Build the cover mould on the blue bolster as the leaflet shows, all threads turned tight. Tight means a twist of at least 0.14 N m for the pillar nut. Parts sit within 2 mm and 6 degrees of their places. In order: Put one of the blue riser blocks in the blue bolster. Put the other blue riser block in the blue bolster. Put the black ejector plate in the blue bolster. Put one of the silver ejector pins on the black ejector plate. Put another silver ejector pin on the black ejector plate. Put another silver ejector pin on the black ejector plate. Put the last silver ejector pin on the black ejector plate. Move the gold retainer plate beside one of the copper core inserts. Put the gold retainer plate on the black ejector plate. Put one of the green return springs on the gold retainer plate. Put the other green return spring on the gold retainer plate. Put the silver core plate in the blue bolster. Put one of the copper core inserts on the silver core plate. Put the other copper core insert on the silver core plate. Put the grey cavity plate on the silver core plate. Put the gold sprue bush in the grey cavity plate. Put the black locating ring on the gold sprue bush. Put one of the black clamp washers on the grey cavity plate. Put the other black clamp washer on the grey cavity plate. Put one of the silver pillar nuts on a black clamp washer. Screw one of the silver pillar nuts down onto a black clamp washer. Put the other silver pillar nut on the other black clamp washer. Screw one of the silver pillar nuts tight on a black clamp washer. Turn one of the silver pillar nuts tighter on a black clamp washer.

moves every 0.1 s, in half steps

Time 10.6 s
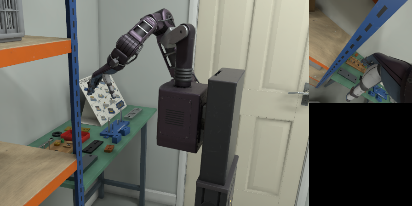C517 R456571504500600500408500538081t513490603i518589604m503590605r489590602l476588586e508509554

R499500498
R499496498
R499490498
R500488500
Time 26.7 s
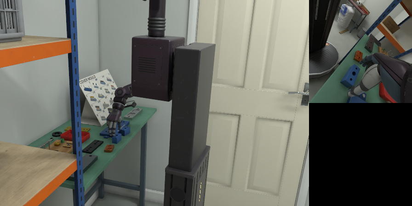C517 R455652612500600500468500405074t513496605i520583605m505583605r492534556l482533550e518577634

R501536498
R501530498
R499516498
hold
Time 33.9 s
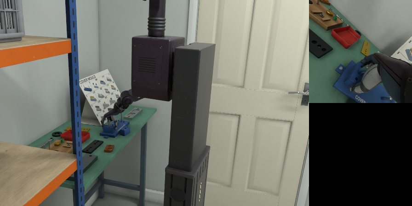C517 R444655632501600497404502528055t513505605i520573605m505573605r491535547l482535542e526580631

Rt500496500i500504500m500504500
Rt500493500i500508500m500508500r500500501l500500501
Rr500499505l501498504
R499500498i500503500r500499504l500499503
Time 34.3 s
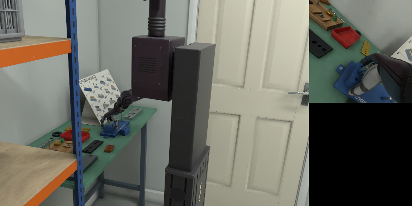C517 R444654632501600497404502528070t512498605i520581605m505580605r492535550l482534545e526580631

Rt500499500l500499505
Rm501500500r500500502
Rl501499503
Rr500500502
Rr500500502
Rl500500501
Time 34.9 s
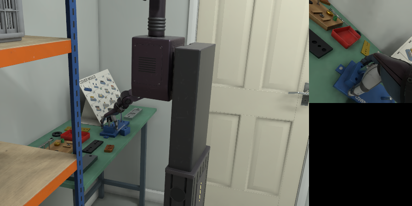C517 R444655632501600497404502528071t512498605i520581605m506581605r492534553l482533549e526580631

R499492498r500500502
R499478498
R504464499500494500500t500498500i500502500m500502500
R508454500500486500500
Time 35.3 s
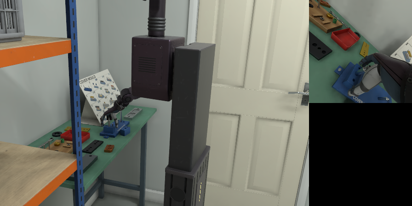C517 R444650632501600497403502526072t512497605i520581605m506581605r492534555l482533550e527577633

R513446501501476502500
R516440500501468502500
R519444501500466500500
R519454501500464500500
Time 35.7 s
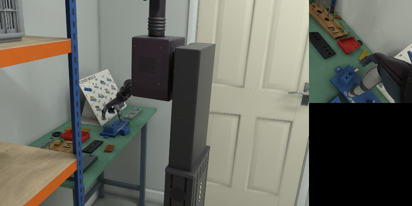C517 R447640633500600498400501508074t512496605i520583605m506583605r492534555l482533550e530564638

R519468501500464500500
R519482501500464500500
R519490501501464502500
R519496501501464502500
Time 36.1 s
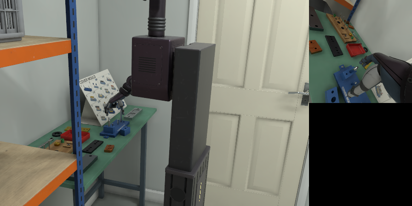C517 R452633634500600498403500478074t512496605i520583605m506583605r492534555l482533550e531557640

R519498501500464500500
R518498499500464500500
R518502499501462502500
R518510499500464500500
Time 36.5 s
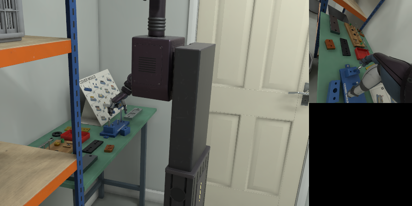C517 R456633634500600498412499452074t512496605i520583605m506583605r492534555l482533550e532557640

R519518501502464499500
R519526501502464501500
R518532499501464502500
R519534501500464500500e482528495
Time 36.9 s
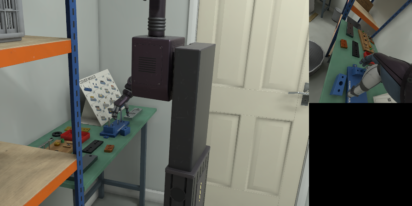C517 R460639635499600499429499430074t512496605i520583605m506583605r492534555l482533550e530561639

R517534501502464499500e478524496
R515532500502466499500
R515526500502472499500
R513520501502480499500
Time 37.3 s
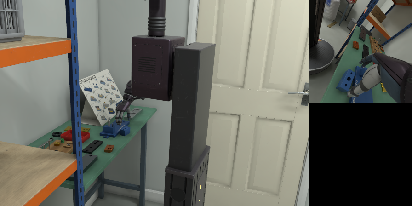C517 R464646635500600499448499415074t512496605i520583605m506583605r492534555l482533550e526567638

R506512500502488499500
R502504499
hold
hold
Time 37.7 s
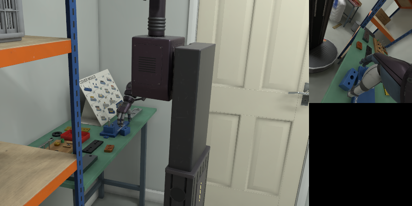C517 R465648635500600500453500412074t512496605i520583605m506583605r492534555l482533550e525568638

R501518498
R501538498
R501540498
R499532498
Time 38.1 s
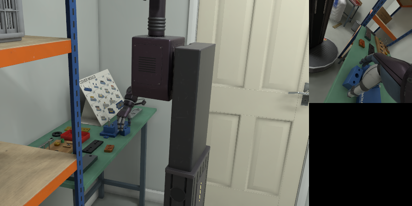C517 R465654635500600500452500412074t512496605i520583605m506583605r492534555l482533550e523572636

R499518498
R500506500500500500500
hold
R499498498t500505500i500495500m500494500
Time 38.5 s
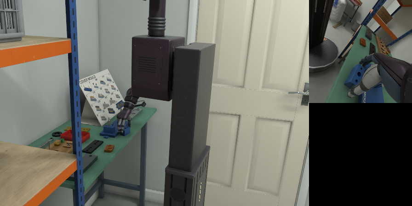C517 R465657636500600500452500412074t512496605i520582605m506582605r492534555l482533550e522574635

Rt500511500i500489500m500488500
Rt500510500i500489500m500488500
Rt500509500i500491500m500495500
Rt500498500i500501500m499500500
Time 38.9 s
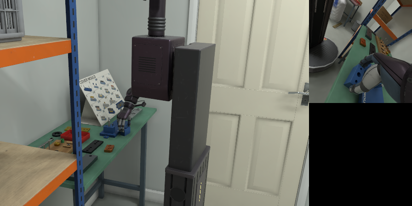C517 R465656635500600500452500412055t512504605i520572606m506572605r492534555l482533550e522574635

Rt500507500i499498500m500496500r500500499l500500499
Rt501516499i499494500m500492499r500500497l501500498
Rt501522498i499490499m500490498
Rm500490498r500500498l501500498
Rt501521497i500489499m500488498r500500498l501500498
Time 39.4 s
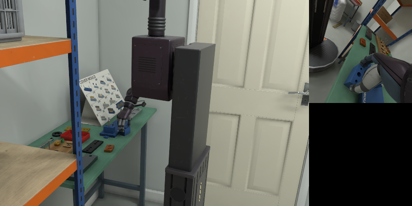C517 R465656635500600500452500412053t513506605i520572605m506572605r492534552l483533547e522574635

Rr500500498
Rr500500498l500500498
hold
R499496498r500500498l500500498
R499490498
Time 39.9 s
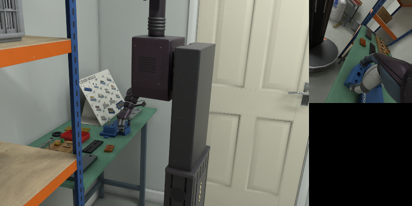C517 R465656635500600500452500412053t513506604i520571605m506571605r492534550l482533545e522574635

R499482498
R499470502500506500500r500501498l500501499
R497460511500514500500
R495464518500520500500
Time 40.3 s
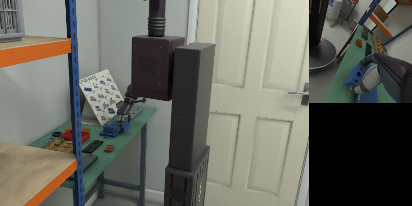C517 R465650637500600500446500416053t513506604i520571605m506571605r492535548l482534544e525570637

R492470523500526500500
R491474527500532500500
R492474529500534500500
R492474529500534500500
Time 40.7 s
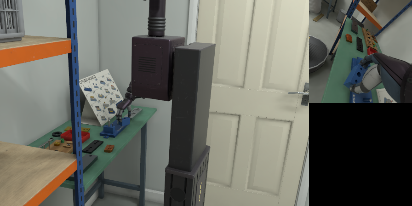C517 R463644644500600500428500431053t513506604i520571605m506571605r492535548l482534544e528565638

R490474530501534502500
R490474530500534500500
R490474530500534500500
R490474530502534499500
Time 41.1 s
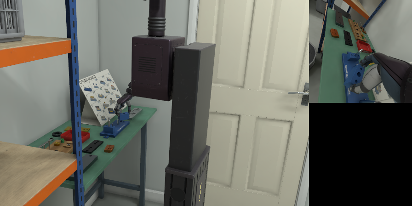C517 R461639651500600499412499452053t513506604i520571605m506571605r492535548l482534544e530561639

R492474529502534499500
R492472529500532500500
R490472530501532502500
R490474530501534502500
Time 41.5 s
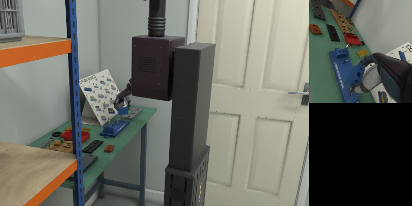C517 R459633658499600500403499475053t513506604i520571605m506571605r492535548l482534544e532557640

R492474529500534500500
R492474529500534500500
R489476528500534500500
R490480530502534499500
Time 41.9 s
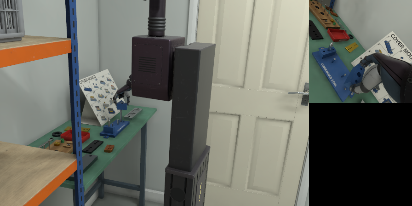C517 R457629664499600499400499498053t513506604i520571605m506571605r492535548l482534544e533554640

R490486530502534499500
R491494526500530500500
R492500523500528500500
R493504519500522500500
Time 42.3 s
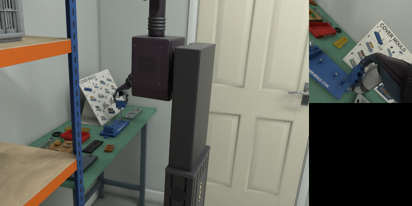C517 R455628671500600500403500523053t513506604i520571605m506571605r492535548l482534544e531553641

R494504510500516500500
R499504502
R499500498
hold
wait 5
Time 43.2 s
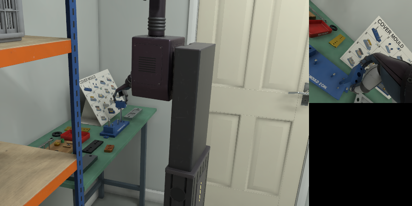C517 R455629672500600500404500528053t513506604i520571605m506571605r492535548l482534544e531555641

R499500496502500499500
R499504496
R499512496502500501500
R501518496e490504503
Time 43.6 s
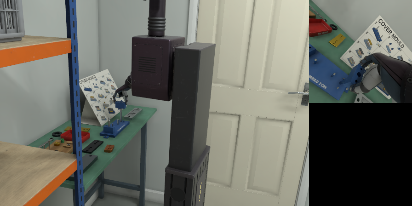C517 R455630672499600501404499528053t513506604i520571605m506571605r492535548l482534544e530555641

R501522498e490508501
R499522498
R501528496
R499530496
